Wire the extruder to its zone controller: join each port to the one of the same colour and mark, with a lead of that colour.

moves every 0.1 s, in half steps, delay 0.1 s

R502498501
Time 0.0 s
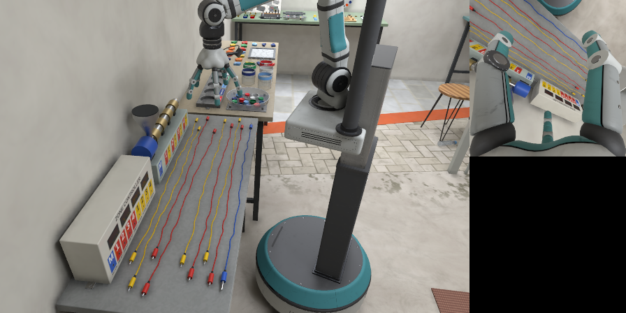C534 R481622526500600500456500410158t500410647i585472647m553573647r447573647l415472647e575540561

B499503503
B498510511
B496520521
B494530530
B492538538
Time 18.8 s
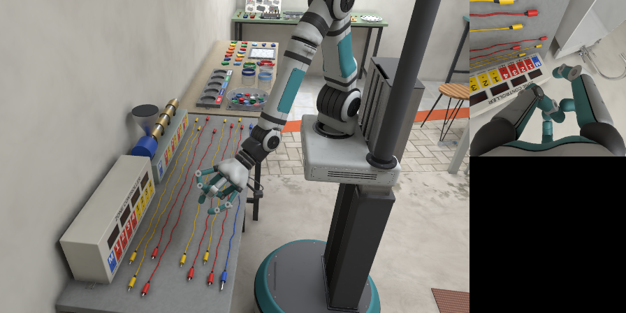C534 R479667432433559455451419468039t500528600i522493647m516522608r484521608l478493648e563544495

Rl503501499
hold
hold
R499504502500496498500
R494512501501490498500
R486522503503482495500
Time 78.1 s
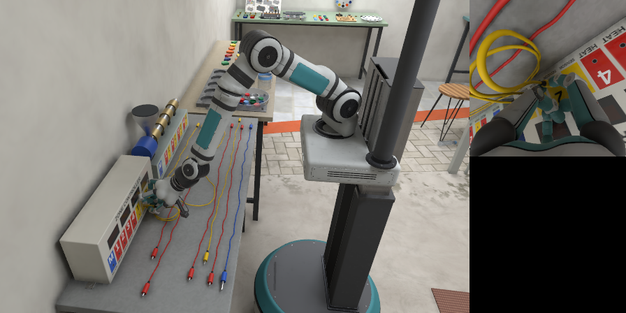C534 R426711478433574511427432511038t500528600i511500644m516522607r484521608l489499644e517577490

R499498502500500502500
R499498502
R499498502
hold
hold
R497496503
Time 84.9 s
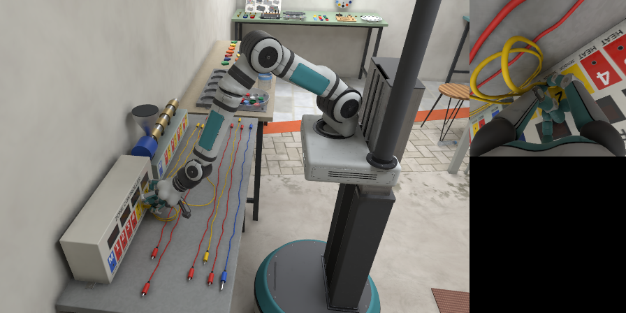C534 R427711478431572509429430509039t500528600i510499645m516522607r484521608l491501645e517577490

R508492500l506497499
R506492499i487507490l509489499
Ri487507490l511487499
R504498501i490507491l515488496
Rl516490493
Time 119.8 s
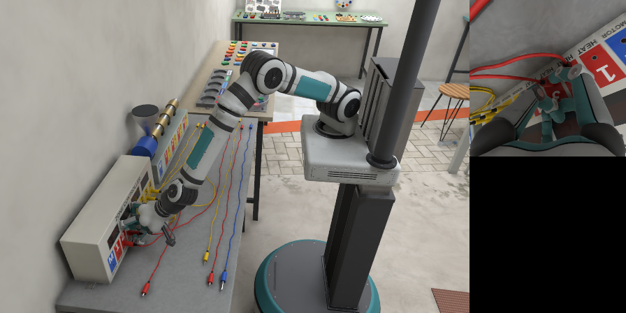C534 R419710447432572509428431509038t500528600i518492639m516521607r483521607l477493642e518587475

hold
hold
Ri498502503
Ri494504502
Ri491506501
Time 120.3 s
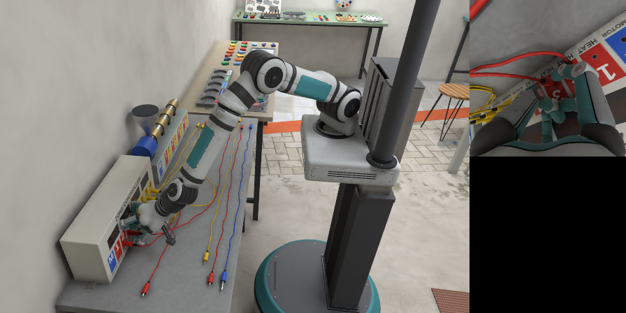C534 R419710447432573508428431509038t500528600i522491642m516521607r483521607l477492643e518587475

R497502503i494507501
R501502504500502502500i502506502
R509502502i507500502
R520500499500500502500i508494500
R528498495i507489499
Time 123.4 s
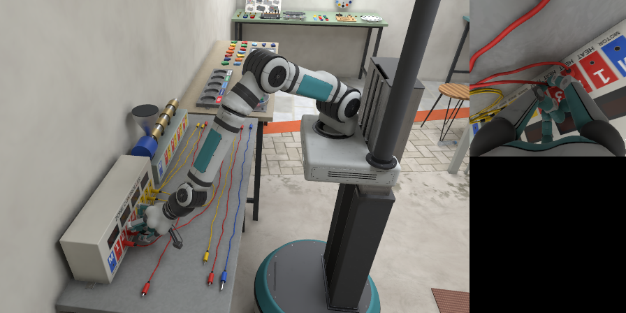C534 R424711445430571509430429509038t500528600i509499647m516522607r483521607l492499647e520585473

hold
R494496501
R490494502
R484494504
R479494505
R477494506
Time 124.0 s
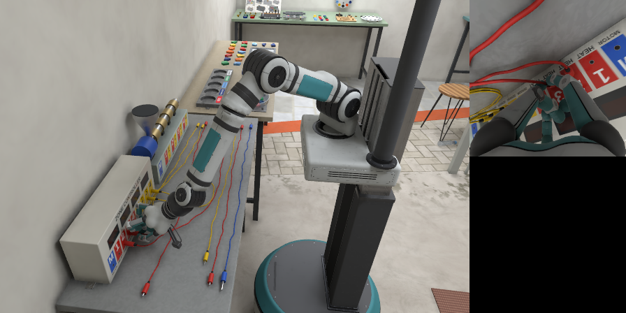C534 R423711446430571509429430509038t500528600i508495647m516522607r483521607l491495648e520586474

R472492505i493507495l509508493
R472494505i490513492l511513491
R472496505i487519488
Ri485521486l512514491
Ri485520486
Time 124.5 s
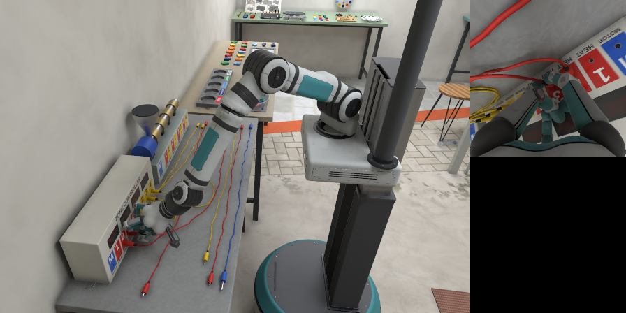C534 R422710445431572509429430509038t500528600i507493646m516522607r483521607l489491647e519586474

Ri485520486
R473494507
hold
R479494507
R487494505
R497496505
R507494502
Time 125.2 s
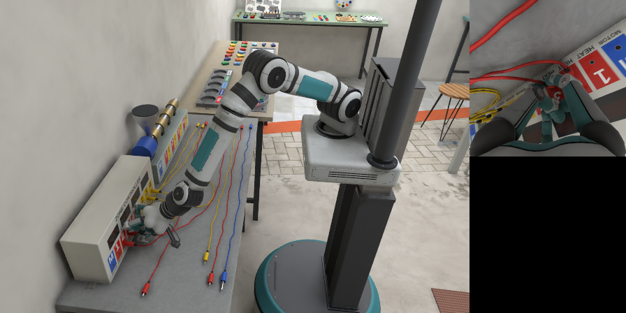C534 R423711445431572509429430509038t500528600i508497645m516522607r483521607l489495647e520586474

R507492502i495501498
R505492503i492497497l512507492
R505492503i488493496l511507491
Ri483493493l511508491
Ri480494490l510508491
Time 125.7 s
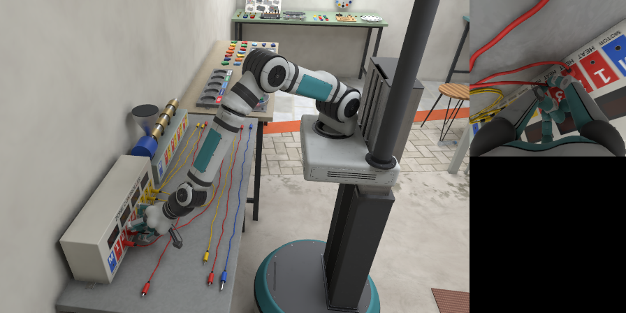C534 R424711446430571509430429509038t500528600i509498647m516522607r483521607l491503645e520585473

Ri478497486l511507491
Ri497495496l495499499
Ri510498501l491494501
Ri512504502l492493501
Ri513506501l492493500
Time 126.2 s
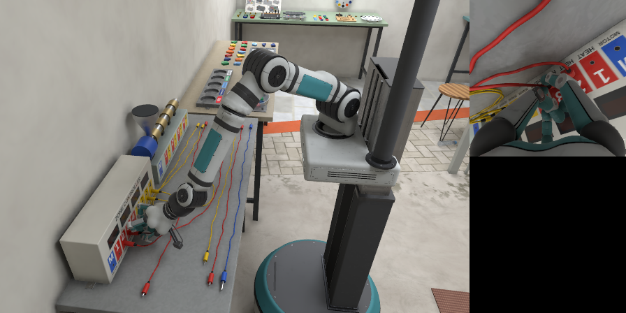C534 R424711445430571509430429509038t500528600i506489645m516522607r483521607l485502644e520585473

Ri511503502l494494501
Ri507500501l498496502
hold
Rl501498501
hold
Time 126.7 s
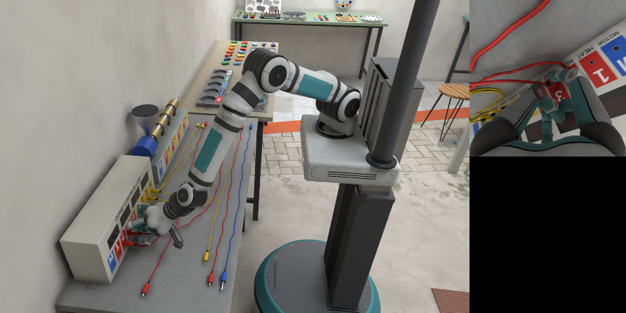C534 R424711445430571509430429509038t500528600i519494647m516522607r483521607l480494646e520585473

Rl501499500
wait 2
R512488499
R526478498500498500500
R547468490500488498500
R564462484500478498500
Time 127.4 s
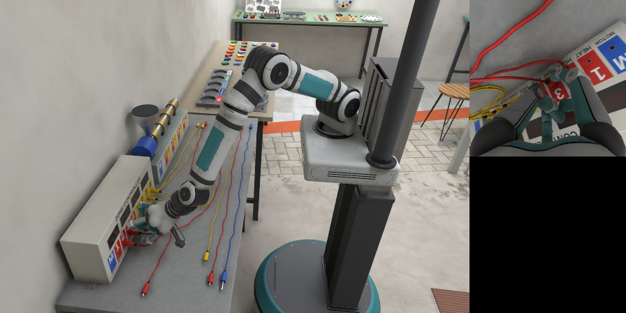C534 R428708445430571508430429508038t500528600i519494647m516522607r483521607l480494646e524579474

R567468481500468498500
R561482479500460498500
R552492477501458496500
R548496478501458496500
R544496479501460496500
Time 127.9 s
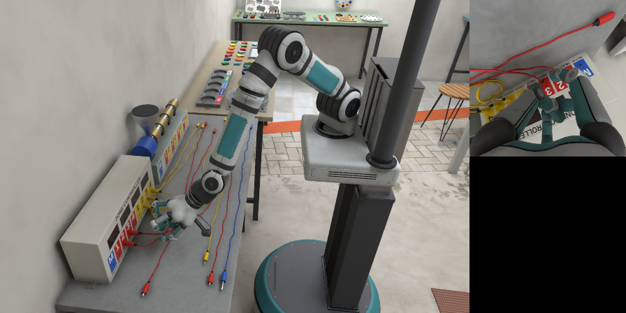C534 R444702438433573484429431483038t500528600i519494647m516522607r483521607l480494646e531569478

R542496479501460496500
R542496479501460496500
R544496479501460498500
R544496477501460498500
R544498477501460498500
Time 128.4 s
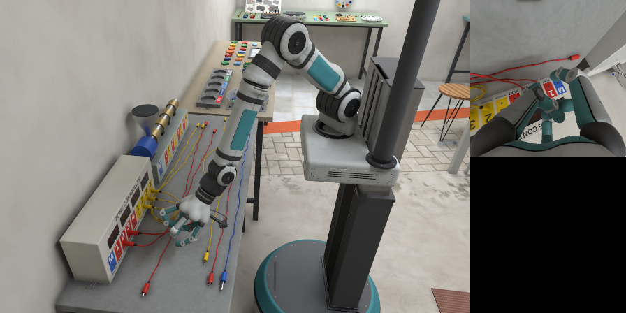C534 R457702431446575463439434457038t500528600i519494647m516522607r483521607l480494646e532565481

R544498477501458498500
R546498476501456498500
R548500476501456498500
R548500476503456497500
R548500476503456497500
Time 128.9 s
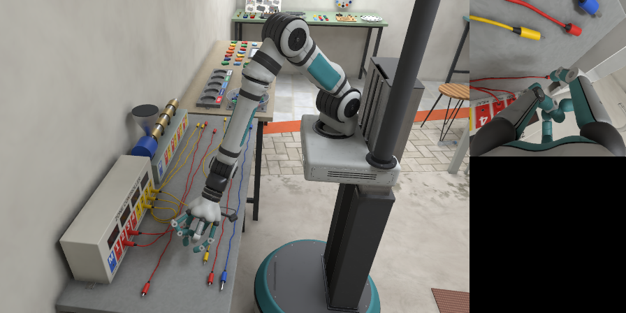C534 R469702424466577447459436435038t500528600i519494647m516522607r483521607l480494646e532564483

R546500476503458497500
R542502479501462498500
R537502483502466500500
R529500485502472500500
R524498488502478500500
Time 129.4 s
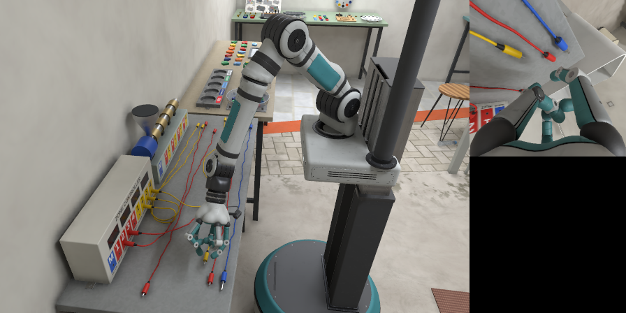C534 R480703418487579441484439422038t500528600i519494647m516522607r483521607l480494646e532565482

R518498491500484500500
R511498495500490500500
R506498499
R504498501
hold
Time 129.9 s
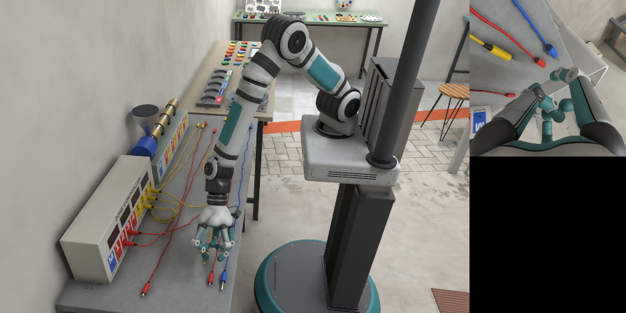C534 R484703415494580440492440421038t500528600i519494647m516522607r483521607l480494646e532565481

hold
hold
hold
R500506498506500499500
R498516492512500499500
R496526484520502497500
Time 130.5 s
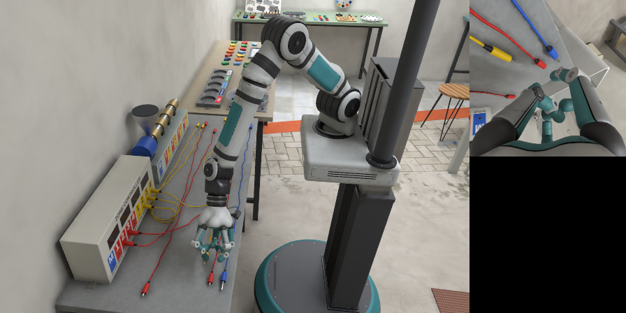C534 R483705415494582444491443418038t500528600i519494647m516522607r483521607l480494646e532567479

R495534481526502496500
R494540483526502498500
R493544487520502499500
R492538494510504500500
R488524501498510500500
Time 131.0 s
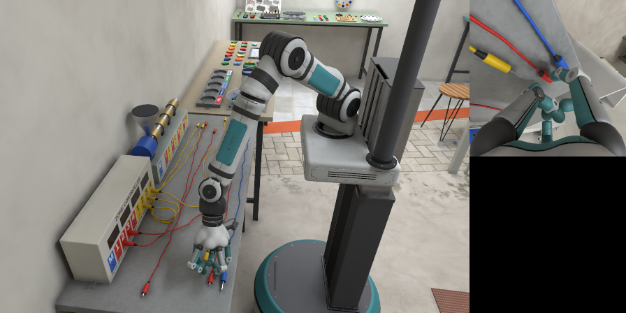C534 R481717411495592461488460409038t500528600i519494647m516522607r483521607l480494646e529575471

R489510505488512503500
R492502508483510504500
R494500508479506505500l500500501
R495500505479506505500i501499501
R495500505477506506500l499499502
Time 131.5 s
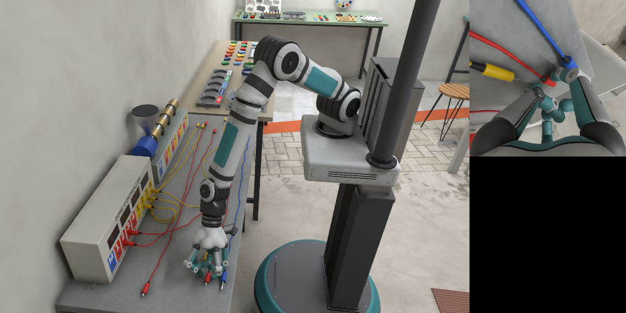C534 R478718411489584447482446418038t500528600i519494646m516522607r483521607l481494646e526576473

R495502505471506507500i502498501
R492502508465508509500i501497501l498498502
R496502507473506507500l496497502
R503502503487504505500i500496500l495496501
R506504501495502503500i499496500
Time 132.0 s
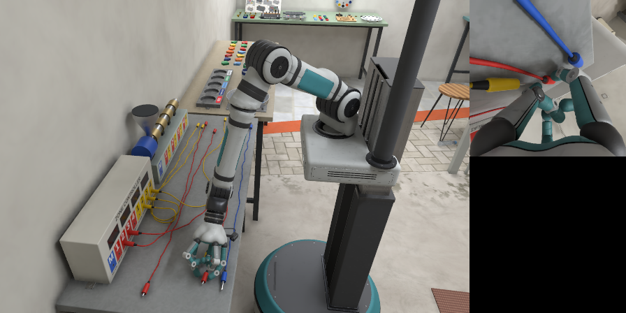C534 R476718412481569431482428433038t500528600i520494647m516522607r483521607l481494647e522580476

R506504501
R504504501
hold
hold
Ri489503498l510502500
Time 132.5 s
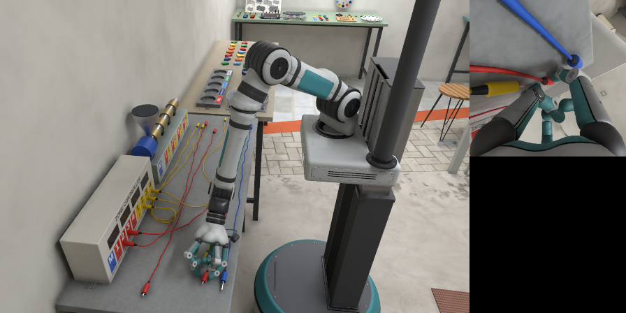C534 R477718412480568430482427434038t500528600i519494646m516522607r483521607l480495646e521581476

Ri485504495l514503496
Ri488504496l512502496
Ri491502496l508500497
hold
hold
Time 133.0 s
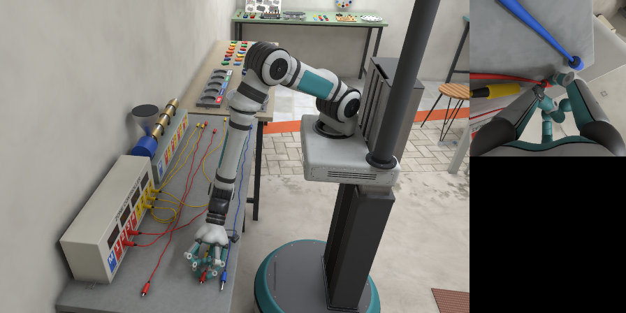C534 R477719412480569430482427434038t500528600i512498645m516522607r483521607l485498646e521581476

hold
hold
hold
Ri480505486l520503489
Rl520504487
Ri481504487
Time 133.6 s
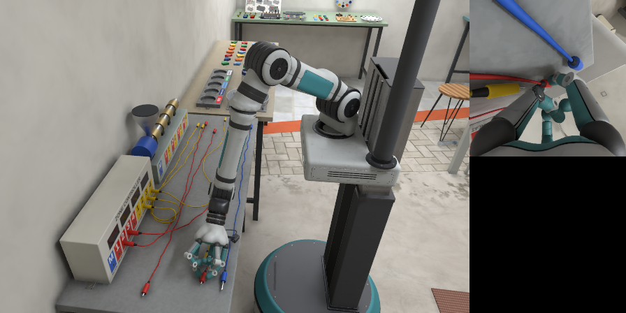C534 R477719412481569430482427434038t500528600i510499644m516522607r483521607l485499647e521581476

Ri483501489l520502487
hold
hold
Ri483500490l520502488
hold
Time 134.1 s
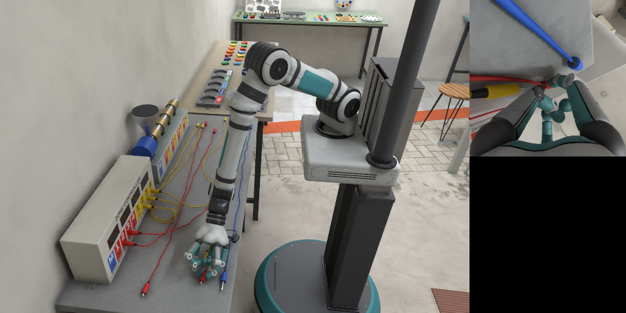C534 R477719412481569430482427434038t500528600i510501644m516522607r483521607l485500646e521581476

hold
R494486501
R481472505498502500500
R461452508496512501500
R447438509492522502500
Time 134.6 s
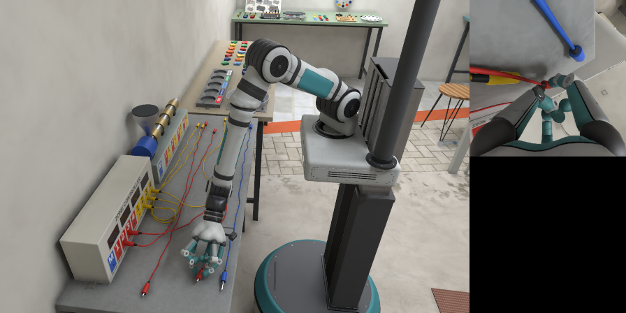C534 R474715412479568430481427435038t500528600i510501644m516522607r483521607l486500646e522580477

R447444509491532504500
R452460508489540507500
R456474505489544507500
R454482507491544506500
R450484508495544505500
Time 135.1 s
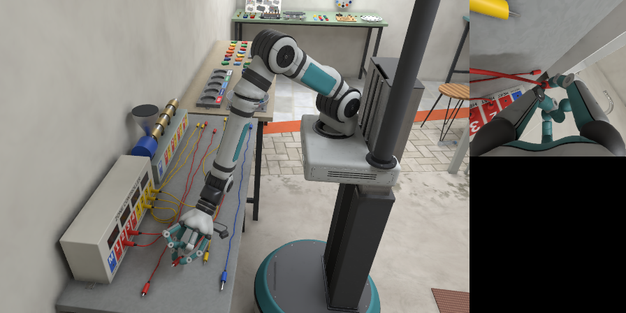C534 R457703414450560437463420453038t500528600i510501644m516522607r483521607l486500646e526574477

R448488507497546505500
R448492507499546502500
R447494509500546500500
R451492518500546500500
R460488529502548500500
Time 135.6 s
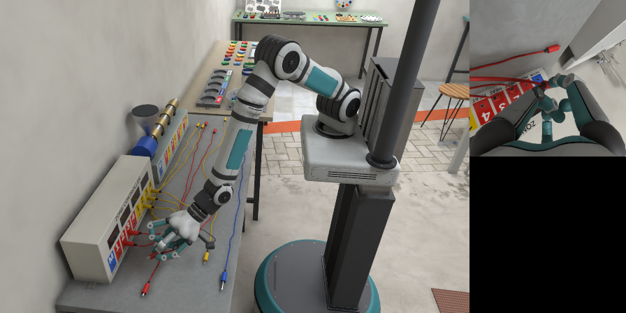C534 R441701418428558463448419474038t500528600i510501644m516522607r483521607l486500646e528576472

R471484542502548500500
R481482556502546500500
R493478578502546500500
R503476594501544498500
R507494603500540492500
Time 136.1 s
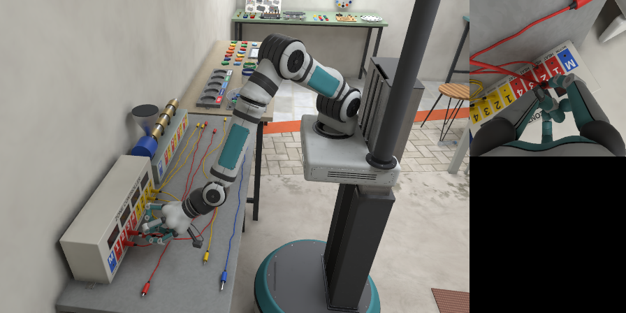C534 R436696436420560497440420498038t500528600i510501644m516522607r483521607l486500646e530573472

R505520602501534485500
R498548577500520482500
R489564546498508484500
R483562525500502490500
R483548513501500494500
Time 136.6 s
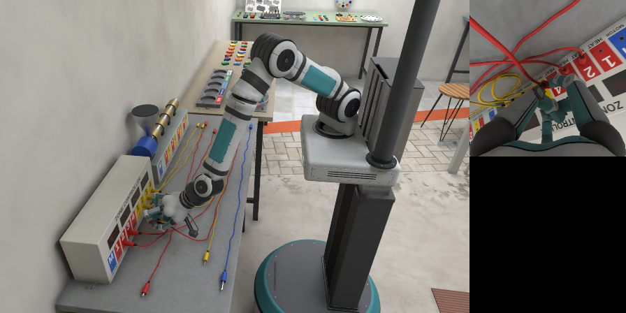C534 R434710454429570509430429509038t500528600i510501644m516522607r483521607l486500646e523578476

R485530508
R491516506
hold
hold
hold
